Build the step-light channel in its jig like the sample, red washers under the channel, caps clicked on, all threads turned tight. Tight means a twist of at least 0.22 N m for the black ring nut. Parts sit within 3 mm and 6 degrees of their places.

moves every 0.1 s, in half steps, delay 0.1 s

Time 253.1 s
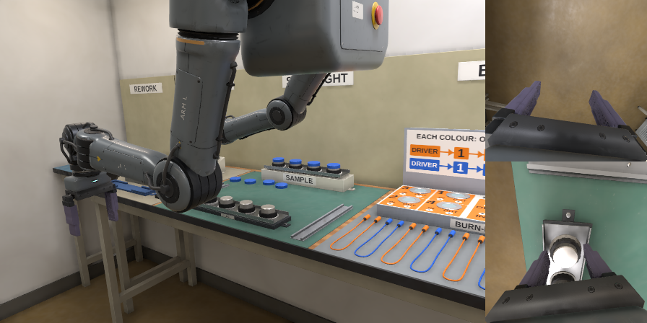C512 R465599582500600500540500592065e533521536 L406578469500600500441500419094e474536411

R500500500500526500500
R500500500500562500500e502518475
R500500500500590500500
R500500500500608500500
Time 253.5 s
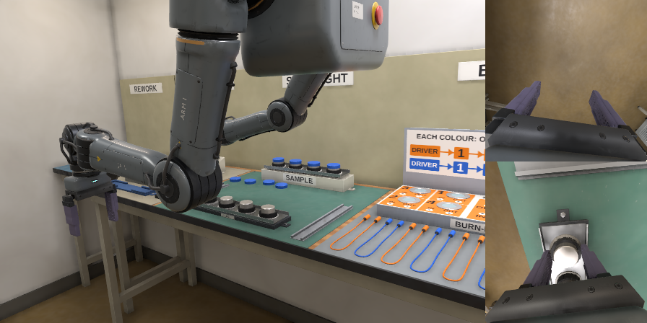C512 R465599582500600500564500577056e533522534 L406578469500600500441500419094e474536411

R500500500500616500500
R500500500500616500500
R501500502500618500500
R501500502500616500500
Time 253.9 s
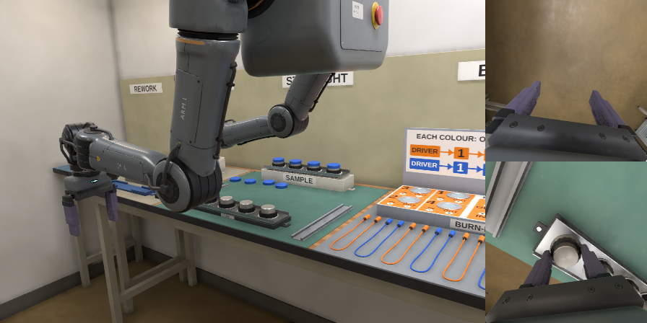C512 R465599582500600500600500500056e533526527 L406578469500600500441500419094e474536411

R501500502500616500500
R500500500500616500500
R500500500500616500500e482500479
R500500500500616500500
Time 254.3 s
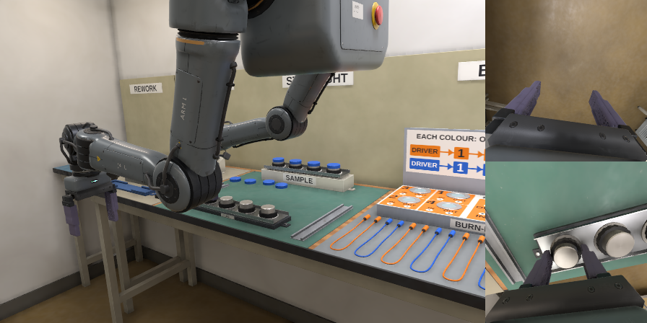C512 R465599582500600500562500422055e531527523 L406578469500600500441500419094e474536411

R500500500500616500500
R500500500500614500500
R500500500500616500500
R498500501500616500500e459476496
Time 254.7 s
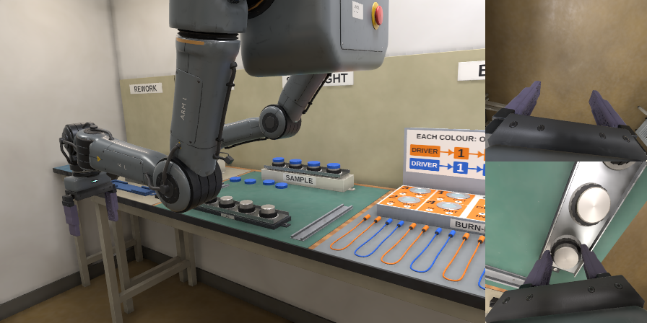C512 R465599582499600500478500402055e526526520 L406578469500600500441500419094e474536411

R498500501500616500500
R498500501500614500500
R501500502500616500500
R501500502500616500500
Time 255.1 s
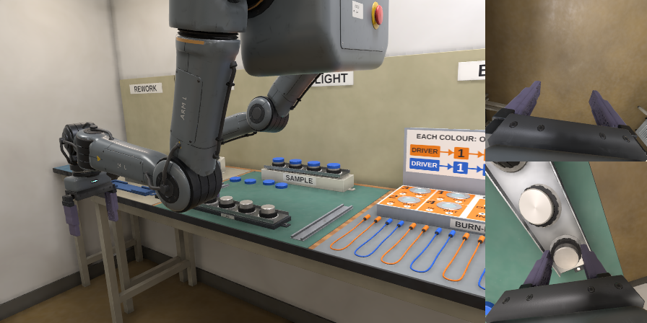C512 R465599582500600500410500456055e517521519 L406578469500600500441500419094e474536411

R501500502500616500500
R501500502498612501500
R501500502498598501500
R503500501500578500510
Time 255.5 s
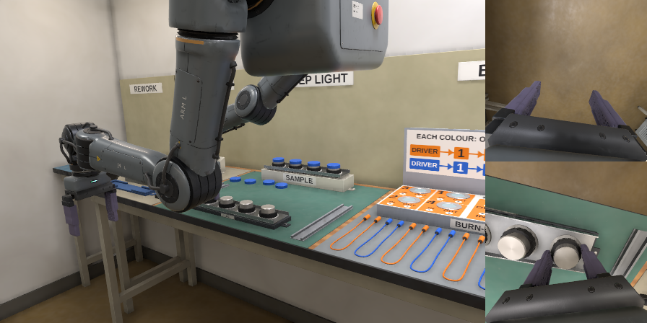C512 R464599582500600500408500539055e509514520 L406578469500600500441500419094e474536411

R503500501500546500509
hold
R503500501500476500500
R503500501502440499500
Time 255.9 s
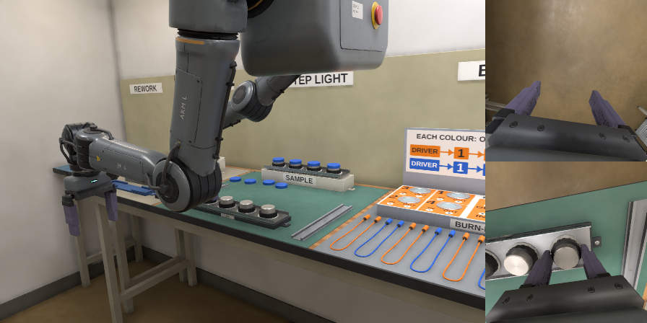C512 R464599582500600499422500562061e507511521 L406578469500600500441500419094e474536411

R501500502502410499500
R497500499500392500500
R498500501498388501500
R500500500500386500500
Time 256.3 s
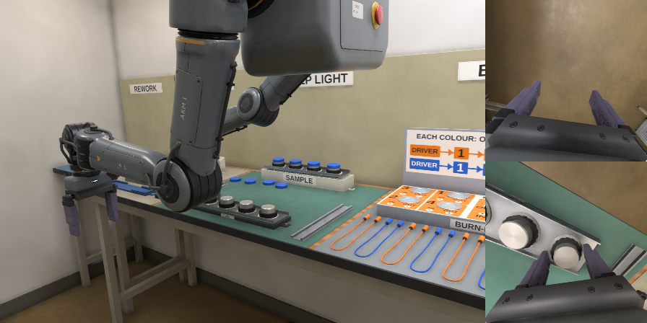C512 R464599582500600500400500496064e511515520 L406578469500600500441500419094e474536411

R500500500500386500500
R499500498500386500500
R500500500499386503500
R500500500498386501500
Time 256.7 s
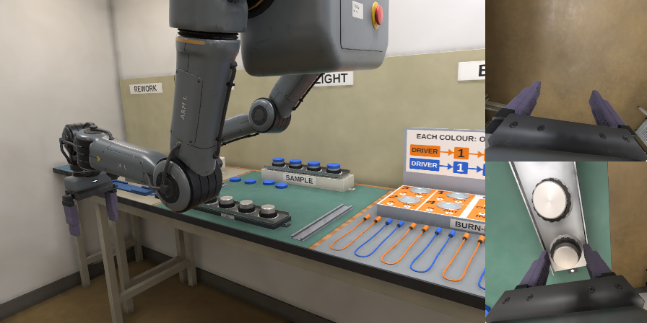C512 R464599582500600500439500421064e519521519 L406578469500600500441500419094e474536411

R500500500500386500500
R500500500501386502500
R502502499501388502500
R500500500500388500500
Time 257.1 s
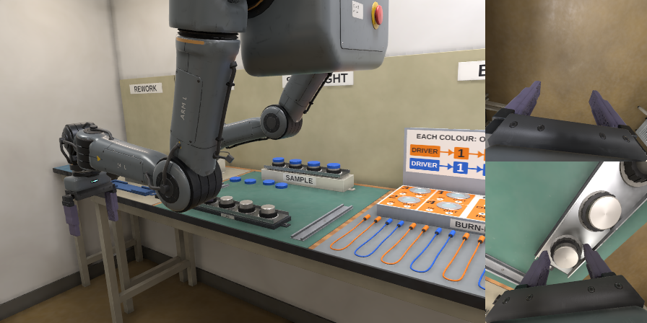C512 R465599582500600500522500403064e527526520 L406578469500600500441500419094e474536411

R499498503498386501500
R498500501498386501500
R500502500500386500500
R500500500501388502500
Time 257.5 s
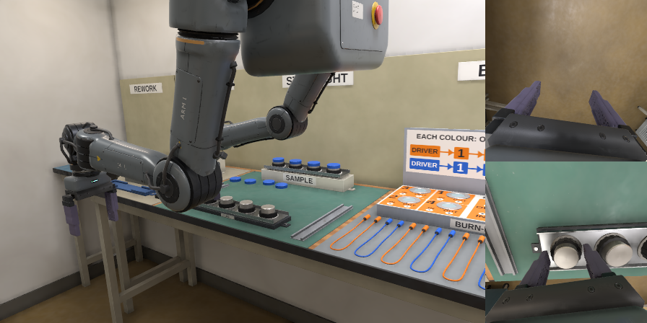C512 R465599582501600500589500455064e531527523 L406578469500600500441500419094e474536411

R500498500499388503500e505496517
R500500500498386501500
R497500499500386500500
R498498501500386500500
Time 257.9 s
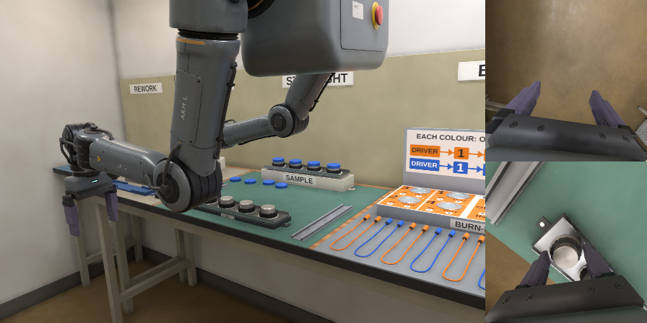C512 R465599582500600500592500540064e533525528 L406578469500600500441500419094e474536411

R500500500498386501500e497480534
R500500500498390501500
R500500500500406500500e494464546
R500500500500426500485e490456548
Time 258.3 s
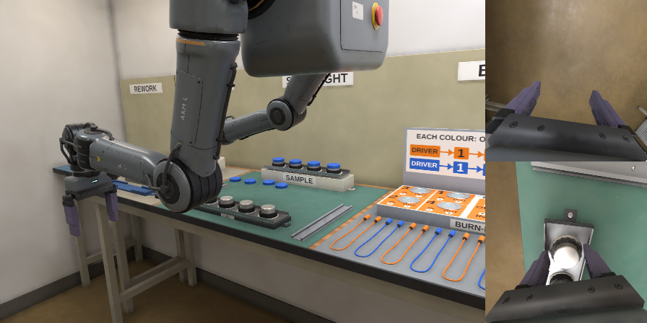C512 R464599582500600500531500595064e533521536 L406578469500600500441500419094e474537411

R501500502498454501500
R502500499498480501500
Re497492508
hold
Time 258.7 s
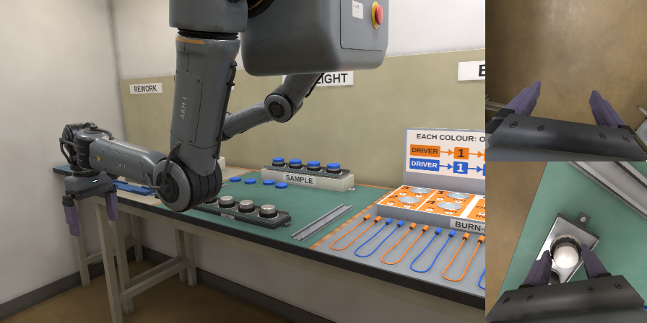C512 R465599582499600500502500600056e532515542 L406578469500600500441500419094e474536411

hold
hold
R500500500500500500504
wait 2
R500500500502528499500
R500500500501562497500
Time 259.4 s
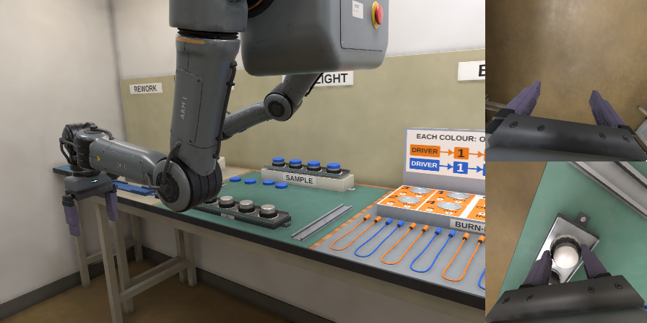C512 R465599582499600500502500600056e531514543 L406578469500600500441500419094e474536411

R500500500500586500500e505524476
R500500500500602500500
R500500500502608499500
R500500500500610500500e505530461
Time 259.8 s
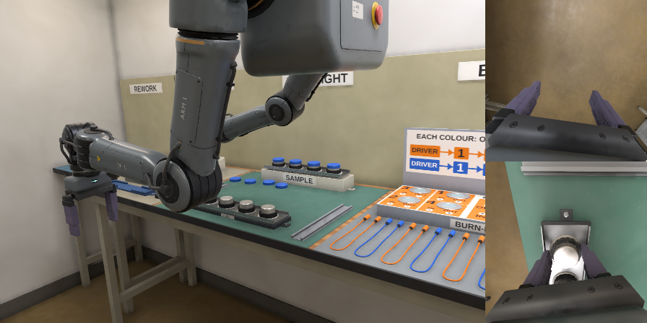C512 R465599582500600500559500581056e532518539 L406578469500600500441500419094e474536411

R500500500500610500500
R500500500502610499500
R501500502500610500500
R500500500500610500500
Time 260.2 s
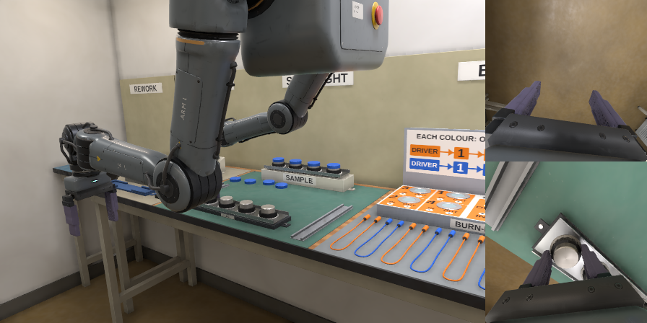C512 R465599582500600500600500510056e533524531 L406578469500600500441500419094e474536411

R501500502500610500500
R500500500500610500500
R500500500500608500500
R500500500499608498500
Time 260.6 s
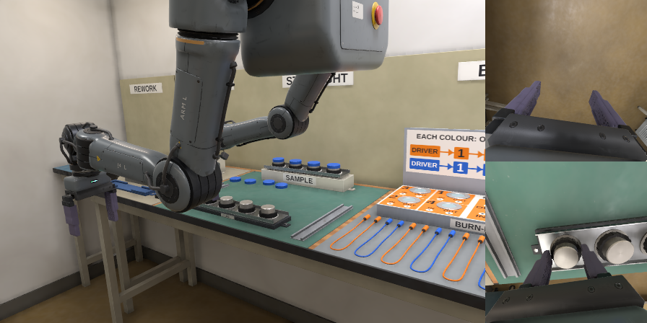C512 R464599582500600500573500432056e532527525 L406578469500600500441500419094e474536411

R500500500499610498500
R500500500500610500500
R500500500500608500500e474494485
R500500500500608500500
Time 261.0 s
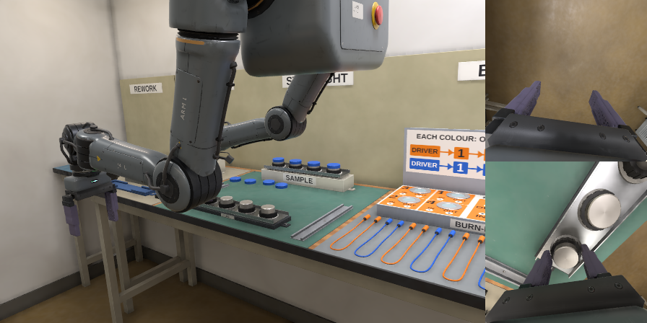C512 R464599582500600500498500400056e530527521 L406578469500600500441500419094e474536411

R500500500500610500500
R500500500500610500500
R500500500500610500500
R500500500500610500500
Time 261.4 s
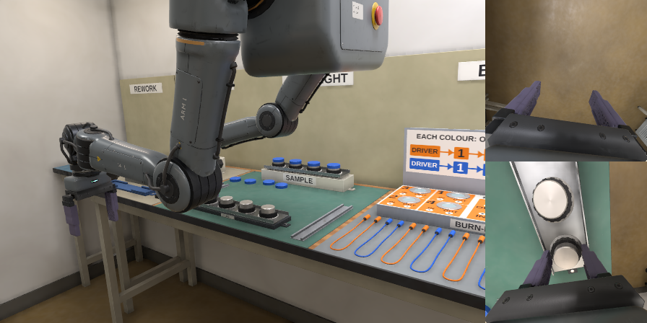C512 R465599582500600500424500435056e523524519 L406578469500600500441500419094e474536411

R500500500500608500500
R500500500500606500500
R500500500500592500500
R500500500500574500500
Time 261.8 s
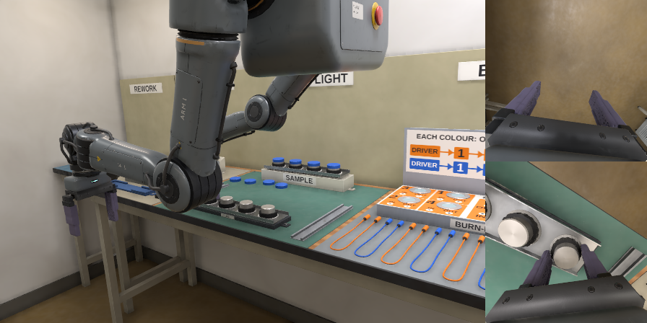C512 R465599582500600500401500513056e515519519 L406578469500600500441500419094e474536411

R500500500500564500500
R500500500500556500500
R500500500500544500500
R500500500500532500500
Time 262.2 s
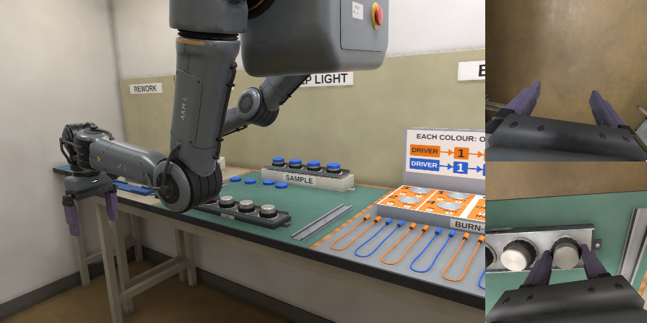C512 R465599582500600500419500559056e511515520 L406578469500600500441500419094e474536411

R500500500500524500504
R500500500500516500500
R500500500500510500500
hold
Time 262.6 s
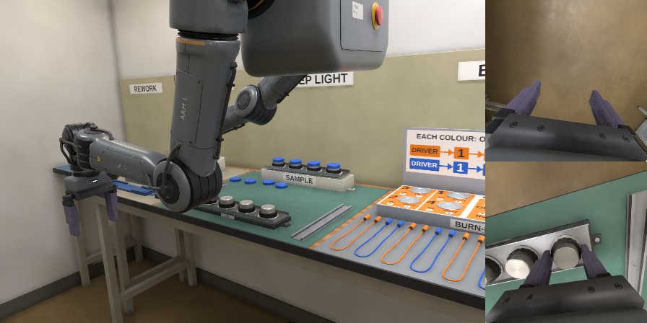C512 R465599582500600500429500571056e509514520 L406578469500600500441500419094e474536411

hold
hold
hold
R500500500500506500517
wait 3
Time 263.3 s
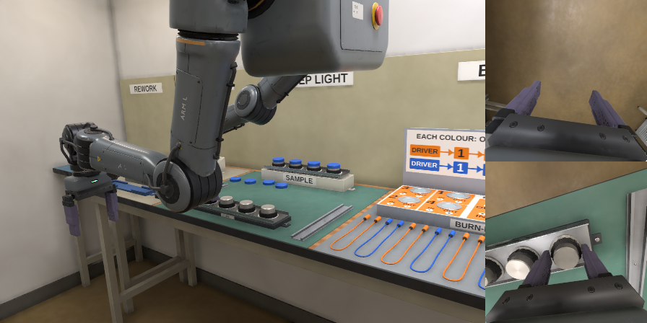C512 R465600582500600500430500572065e509513520 L406578469500600500441500419094e474536411

hold
hold
hold
hold
R500488500
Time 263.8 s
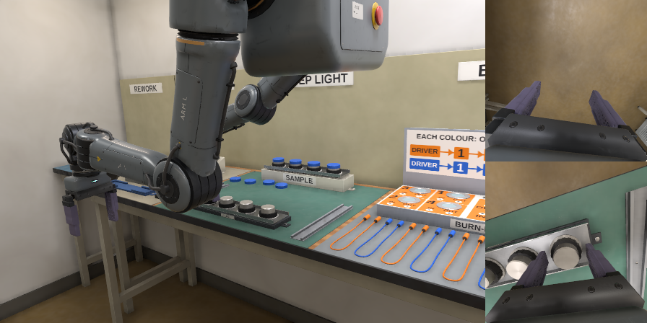C512 R465600582500600500432500573073e509513520 L406578469500600500441500419094e474536411

R503474501500498500494
R510460507500490500500
R522454515500480500500
R542468532500458500500
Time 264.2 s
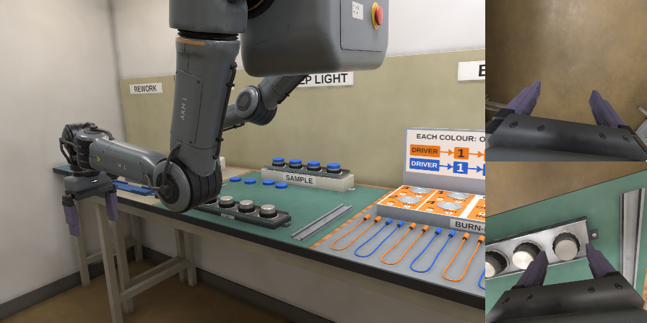C512 R466593583500600500428500569073e510514520 L406578469500600500441500419094e474536411

R562486547500436500500
R576494554500422500500
R581494556500416500500
R582494558500414500500
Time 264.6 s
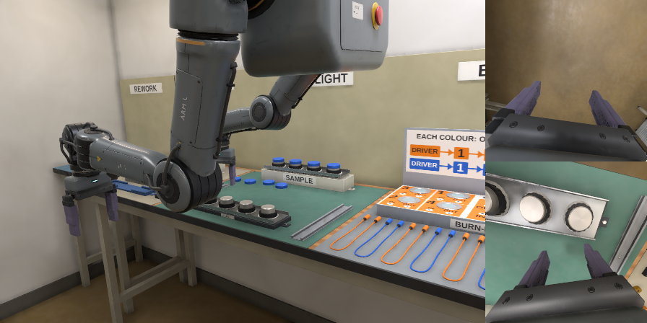C512 R480589593500600500403500526067e520520524 L406578469500600500441500419094e474536411

R581494561500412500500
R581496561500414500500
R582496558500416500500
R582494558500414500500
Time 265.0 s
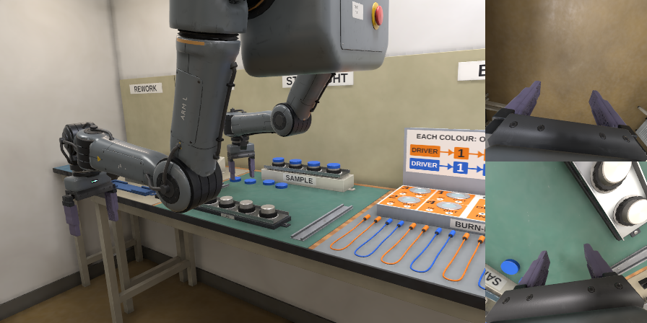C512 R498588606500600500408500461067e535526530 L406578469500600500441500419094e474536411

R581494561500414500500
R581494561500414500500
R580494559501414502500
R582494558503414501500
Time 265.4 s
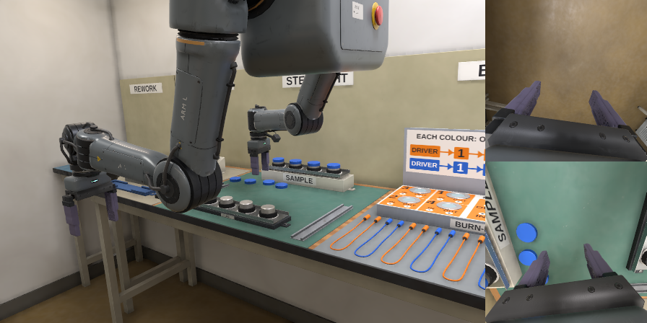C512 R517587619500600500452500412067e545526534 L406578469500600500441500419094e474536411

R579496557502418499500
R568498551500428500500
R553502540500442500500
R532522523500466500500
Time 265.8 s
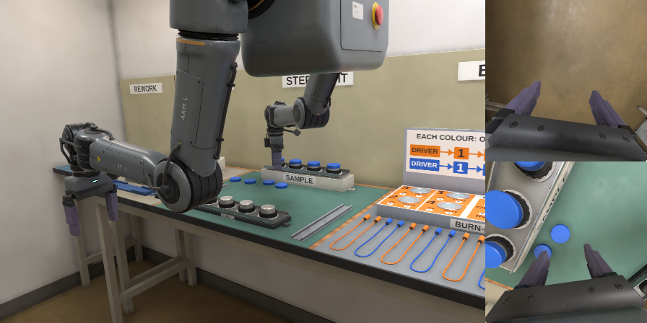C512 R533586631500600500509500400067e552523542 L406578469500600500441500419094e474536411

R512542508500486500500
R501552502
R500552500
R500538500
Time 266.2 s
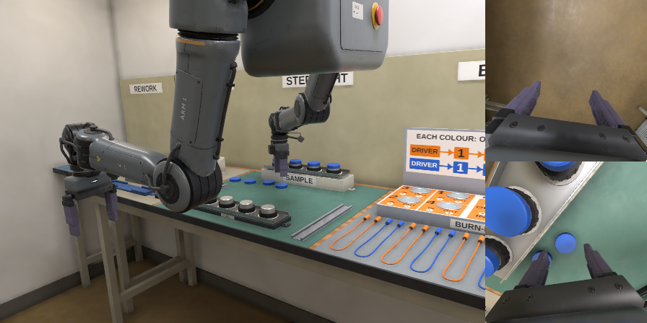C512 R536595633500600499520500402067e554520546 L406578469500600500441500419094e474536411

R500522500
hold
hold
hold
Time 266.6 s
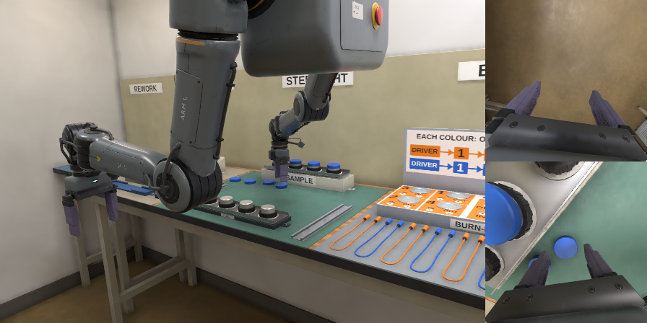C512 R536599633500600500520500402067e553518548 L406578469500600500441500419094e474536411

hold
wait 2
R500506500
R498514501
R498526501
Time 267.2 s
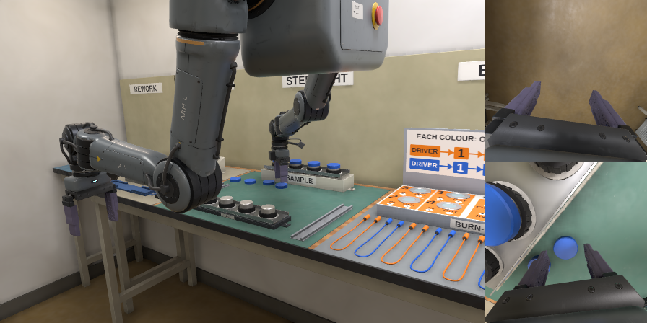C512 R536600633500600500520500402067e553518548 L406578469500600500441500419094e474536411

R501534502
R500528500
R500518500
hold
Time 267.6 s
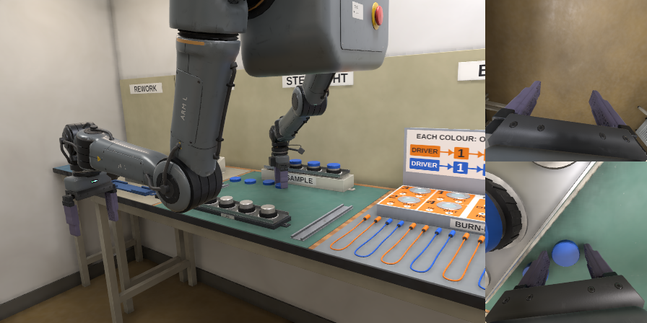C512 R536606633500600500520500402067e553515552 L406578469500600500441500419094e474536411

hold
hold
R499502498500498500472
hold
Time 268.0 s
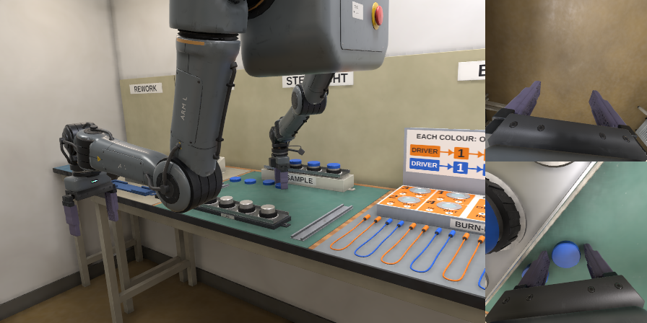C512 R536607633500600500520500402067e552514552 L406578469500600500441500419094e474536411

hold
hold
hold
hold
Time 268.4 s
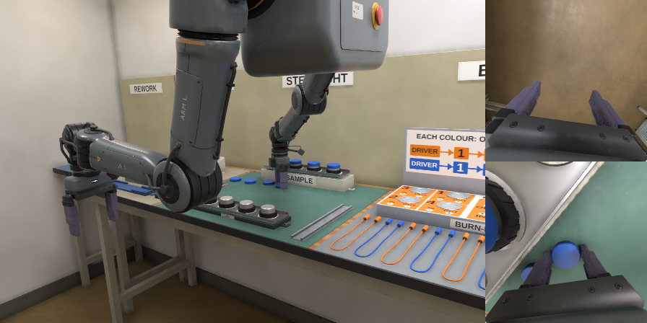C512 R536607633500600500520500402051e552514552 L406578469500600500441500419094e474536411

hold
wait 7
R502488499
R500470500
R500446500
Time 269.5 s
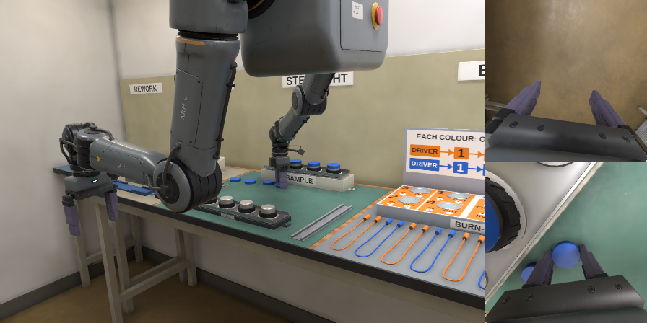C512 R536606633500600500520500402050e553515551 L406578469500600500441500419094e474536411

R500424500
R500418496
R498428486
R492458458
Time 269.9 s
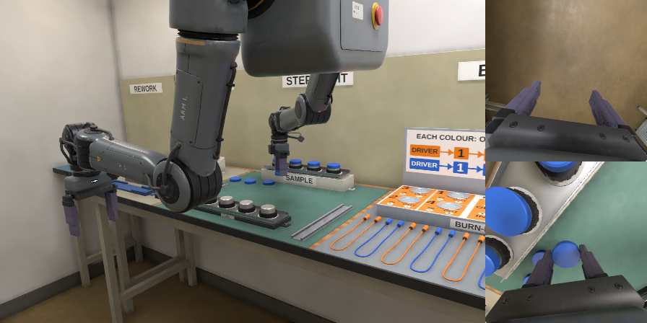C512 R536591632500600500520500402050e554521545 L406578469500600500441500419094e474536411

R485486426
R479504398
R475508382
R475508378
